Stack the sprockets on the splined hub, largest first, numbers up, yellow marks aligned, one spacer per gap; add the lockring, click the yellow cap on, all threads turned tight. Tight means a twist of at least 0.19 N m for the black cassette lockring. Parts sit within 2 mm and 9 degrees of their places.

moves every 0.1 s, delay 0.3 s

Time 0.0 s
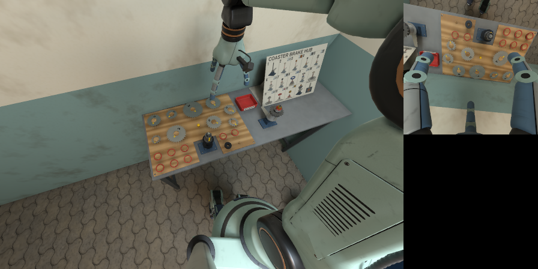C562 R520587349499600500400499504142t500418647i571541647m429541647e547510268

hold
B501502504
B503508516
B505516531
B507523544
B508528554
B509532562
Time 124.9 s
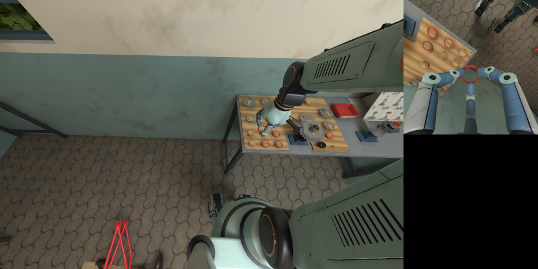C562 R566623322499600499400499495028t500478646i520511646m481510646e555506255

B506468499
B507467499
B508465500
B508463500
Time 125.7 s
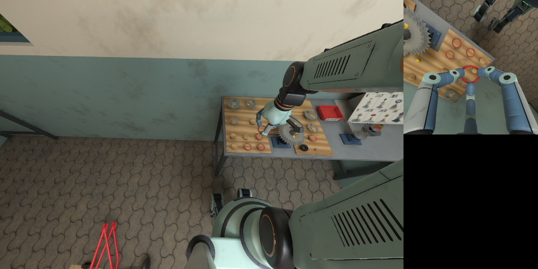C563 R566623322499600499400499495028t500478646i520511646m481510646e554506255

B508462499
B508462499
B508464500
B507465500
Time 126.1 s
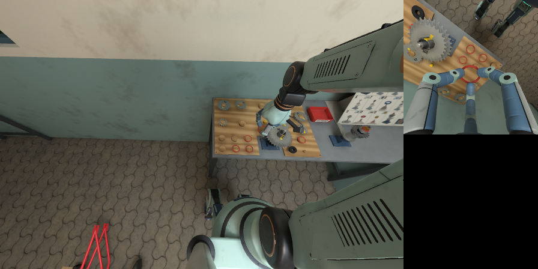C562 R566623322499600499400499495028t500478646i520511646m481510646e554506255

B507468500
B506470500
B506472500
B505476500
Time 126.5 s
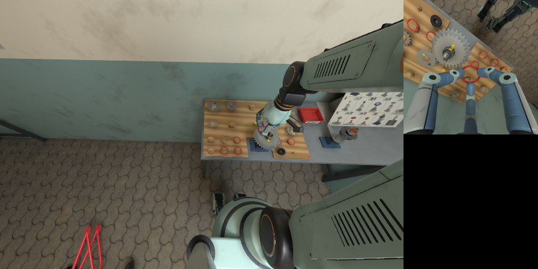C563 R566624322499600499400499495028t500478646i520511646m481510646e554506255

B505479500
B504482500
B503485500
B502489500
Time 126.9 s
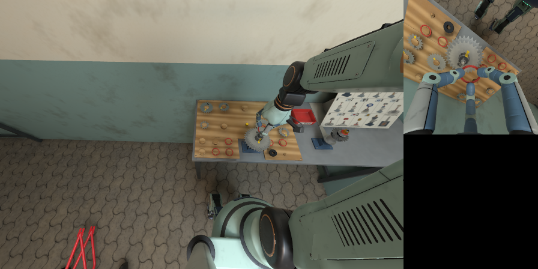C562 R566624322499600499400499495028t500478646i520511646m481510646e554506255

B502492500
hold
hold
hold
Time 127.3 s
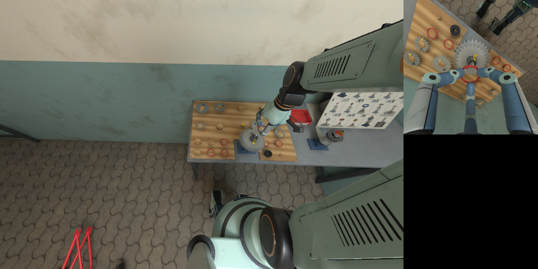C562 R566624322499600499400499495028t500478646i520511646m481510646e555506255

hold
hold
R500503501
R498506501
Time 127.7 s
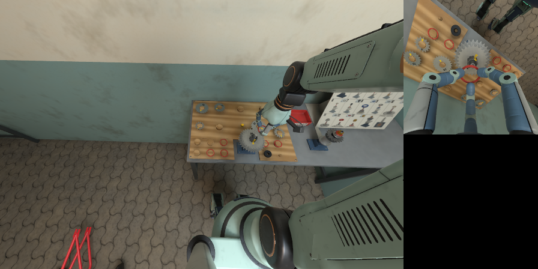C562 R566623322499600499400499495028t500478646i520511646m481510646e556506255

R496512501
R495518501500499500500
R495527502
R496533502
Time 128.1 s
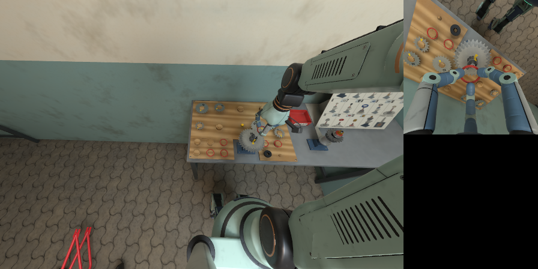C562 R565625322499600499400499495028t500478646i520511646m481510646e556506256

R498528501
R499520500
R500511499
R500505499
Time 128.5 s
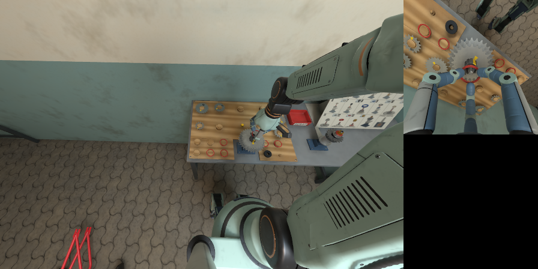C562 R563637323499600499400499494028t500478646i520511646m481510646e557509265

R500502500
hold
hold
hold
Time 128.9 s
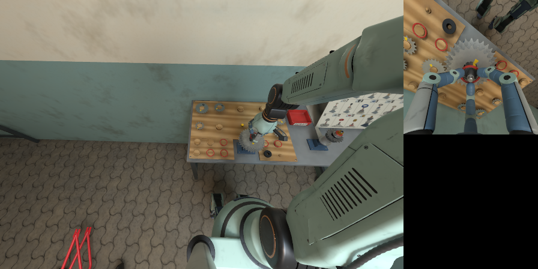C562 R563642323499600499400499494028t500478646i520511646m481510646e557511269

hold
R499501500
R499502500
R500502500
hold
R500501500
hold
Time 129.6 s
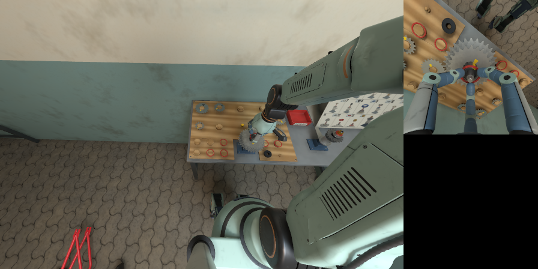C562 R563642323500600499400499494028t500478646i520511646m481510646e557511270

hold
R500501500
hold
R500501500t500501500i497499499m503499499
Rt500496500i502502500m497502500
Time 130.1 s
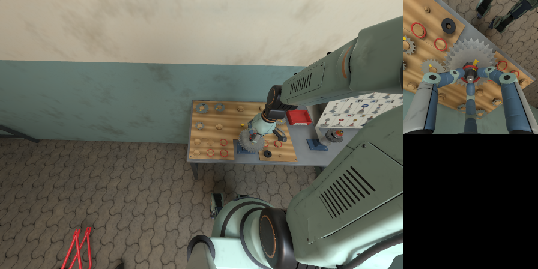C562 R563643323500600499400499494028t500478646i520511646m481510646e557511270

Rt500493501i505504501m494504501
Rt500493501i506504501m493505501
hold
Rm497502500
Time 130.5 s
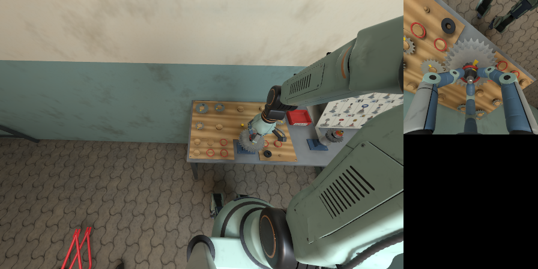C562 R563643323500600499400499494028t500478646i520511646m481510646e557511270

hold
hold
hold
R500495500t500488500i510506500m490505500
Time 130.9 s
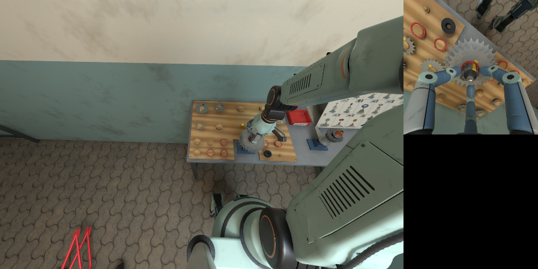C562 R563643323500600499400499494043t500471647i525515647m474515647e557511270

R500489501t500477500i520511500m481511500
R503483503501499500500
R506481507501497500500
R512485515500491500500
R517492524499485500500
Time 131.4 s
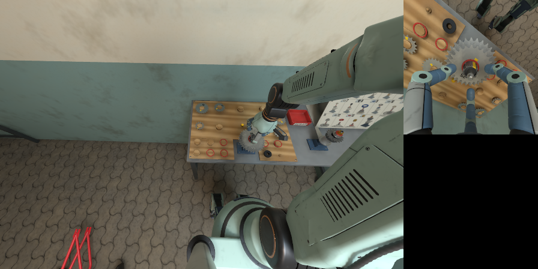C562 R563640323500600499400499494070t500456647i537521647m463521647e557510269

R520498528499482500500
R521502528500482500500
R520504527501482500500
R520506527501482500500
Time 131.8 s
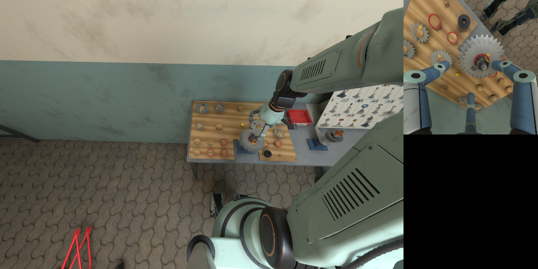C562 R569634331499600499403499478087t500448647i545526647m456526647e558510268

R519510526501482499500
R519514525501482499500
R517518523501482500500
R515522520500482500500
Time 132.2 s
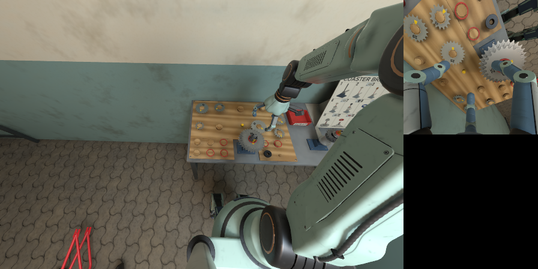C562 R578636343499600500412499452087t500448647i545526647m455526647e562515278

R512526517500482500500
R509530513501483500500
R506537508501488499500
R504541505501492499500
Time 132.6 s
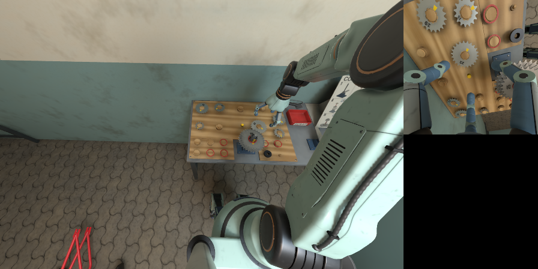C562 R584645352499600499429499430087t500448647i545526647m455526647e567523289

R502536503
R501528501
R500519499
R499513499
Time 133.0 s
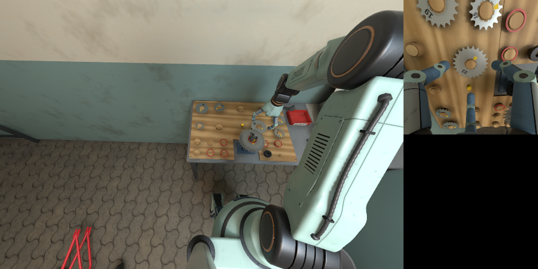C562 R587661356499600500442499419088t500448647i545526647m455526647e570532299

R499506500
hold
hold
hold
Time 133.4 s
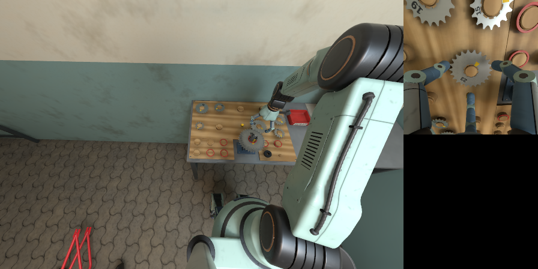C562 R587669356499600500442500419088t500448647i545526647m455526647e572538303

R500505500
R500511499
R500512500
R500509500
R500505500
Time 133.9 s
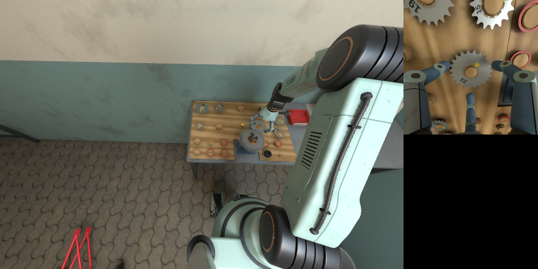C562 R587670356500600500441500419088t500448647i545526647m455526647e572538304

hold
hold
Rt500506500i495497500m504497500
Rt500510500i491495500
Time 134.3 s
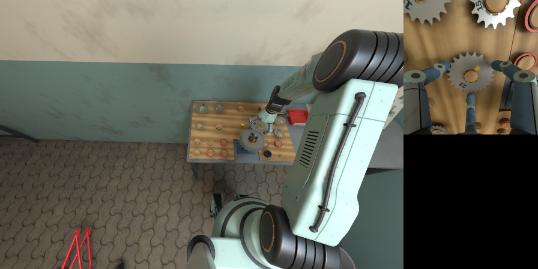C562 R587674356500600500441500419088t500448647i545526647m455526647e572541306

Rt500506500m504497500
Rt500505500i496498500m504498500
R500501500500500501500t500501500i500501500m505498500
hold
Rt500502500i497499500m503499500
Rt500506499i492496499m507496499
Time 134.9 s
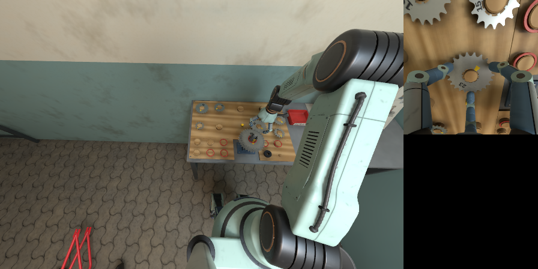C562 R587673356500600500441500419076t500455647i540523647m459523647e572541306

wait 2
R500499500t500507499i490495499m509495499
R500495500
R500488500i490494498
R500480499500501500500
R499470498500506500500
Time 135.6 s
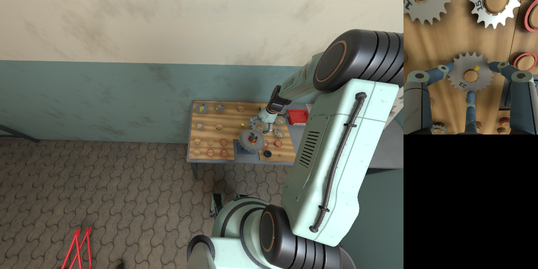C562 R587673356499600500441499419076t500456647i541523647m460523647e572541305

R498461496500512500500
R495459493500515500500
R493460490500517500500
R490462486499518500500
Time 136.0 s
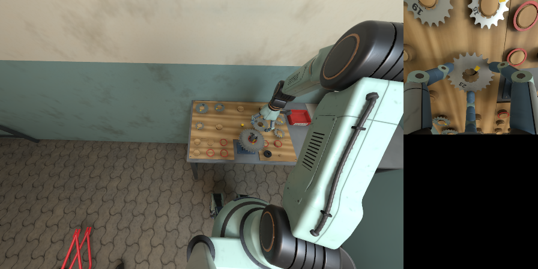C562 R587665355499600500438500421076t500455647i541523647m460523647e571535301

R487465482499518500500
R484470478499517500500
R481474474499517501500
R479479470500517501500
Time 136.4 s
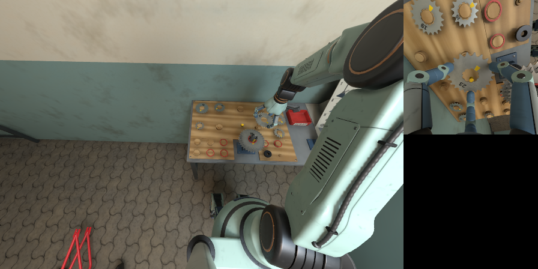C562 R584647351499600501421500439076t500455647i541523647m460523647e567524290

R478485468500517500500
R477491467499517500500
R476495467499517501500
R478504471499516501500
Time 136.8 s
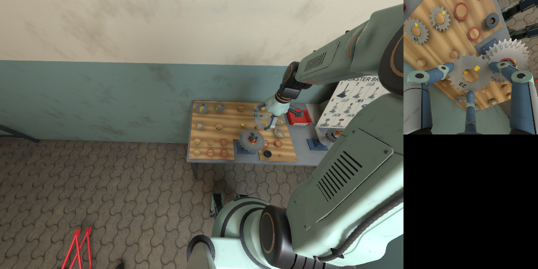C562 R576636340499600501408499462076t500455647i541523647m460523647e562514276

R482513476499514501500
R490518486499508500500
R497517495500503500500
R500512500
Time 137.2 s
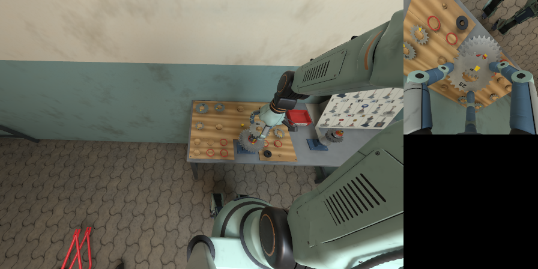C562 R566634326499600501401499486076t500455647i541523647m460523647e558509265

R500506500
hold
R500501500
hold
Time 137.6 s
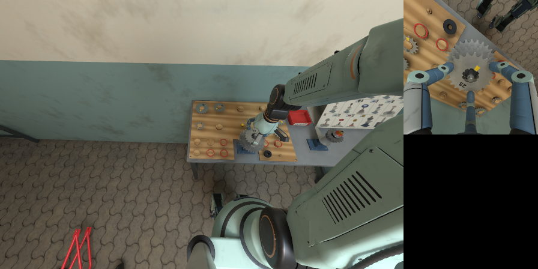C563 R564641322499600501400499494076t500455647i541523647m460523647e557510268

hold
R500500500500499500500
R499501500
R499502500
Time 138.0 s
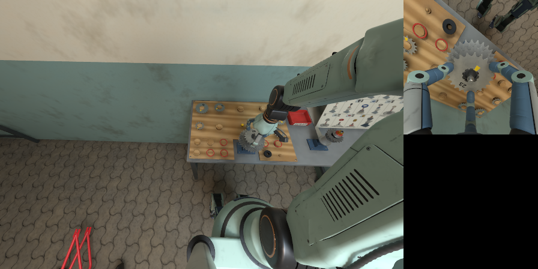C562 R564642322499600501400499494076t500455647i541523647m460523647e558510268

R500502500
hold
hold
hold
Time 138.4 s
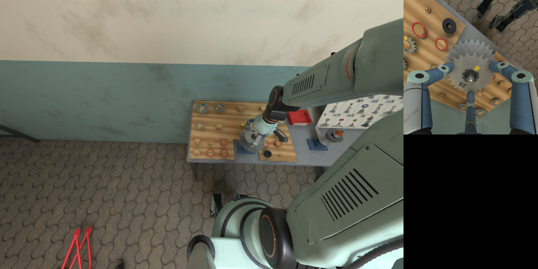C562 R564642322499600501400499493076t500455647i541523647m460523647e557510269

R500501500
R500504500
R500505500
R500506500
R500506500
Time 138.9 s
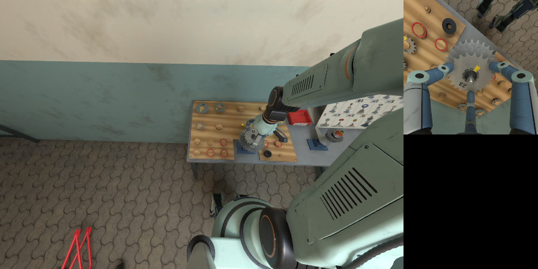C562 R564643322499600501400499493076t500455647i541523647m460523647e558511269

R500505500
R500505500
R500505500
R500504501
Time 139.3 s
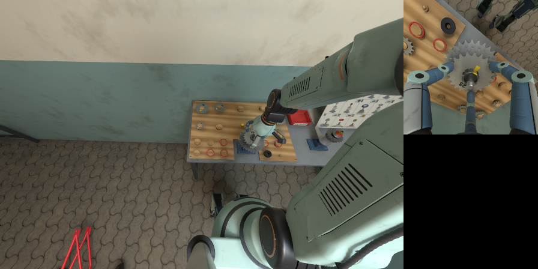C562 R564646322499600501400499493076t500455647i541523647m460523647e558512271

R500503501
Rt500503499i494497499m505497499
Rt500497500i500501500m499500500
R500500500t500494500i503502500m496502500
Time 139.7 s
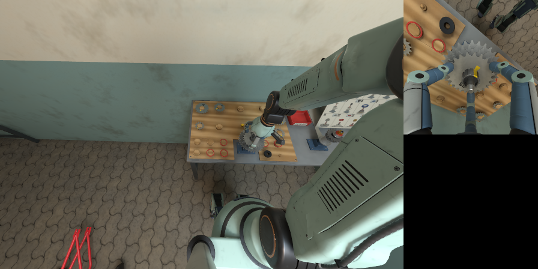C562 R564648322499600500400499493076t500455647i541523647m460523647e558512273

Rt500493500i504503500m495503500
Rt500495500
Rt500498500i502501500m498501500
hold
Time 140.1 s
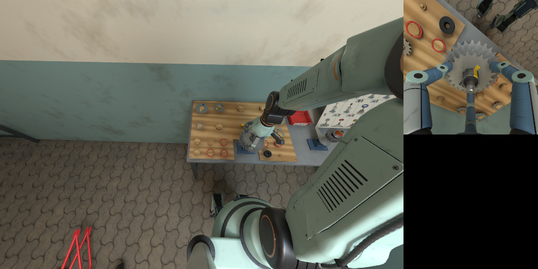C562 R564648322499600501400499493080t500452647i542524647m459524647e558513274

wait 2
R500495500
R500488500t500506500i495497500m505497500
R500480500t500512500i490494500m510494500
R497476499t500512500i490494500m510494500
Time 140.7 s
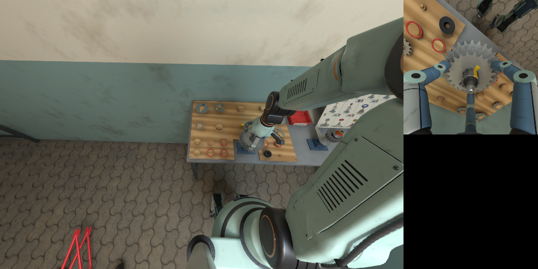C562 R564648322499600501400499493087t500449647i545526647m456526647e558513274

R482476497t500510500i490495500m510495500
R466480495t500504499i495497499m505497499
R454490493t500503500i496498500m504498500
R449500493t500504499i496498499m504497499
